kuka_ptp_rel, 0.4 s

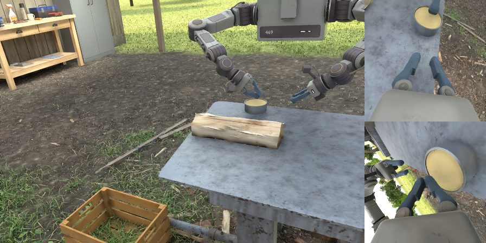R joints 82 43 73 97 25 -22 149, 394 -52 706, 0 79 -61, 0 -61 -79, 0. L joints 92 45 53 97 8 -30 62, 394 94 703, 0 -82 -58, -100 0 0, 20. Torso joints 310. Base. Camera 1529 259 1137, -78 -47 -42, -48 87 -10

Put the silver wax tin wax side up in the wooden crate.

R: PTP_REL {A1 0.99, A2 3.89, A3 -1.15, A4 -0.31, A5 0.63, A6 -3.57, A7 -2.53}
R: GRIP(0.3)
L: PTP_REL {A1 -1.22, A2 -4.26, A3 1.86, A4 -0.58, A5 -0.48, A6 3.09, A7 2.68}
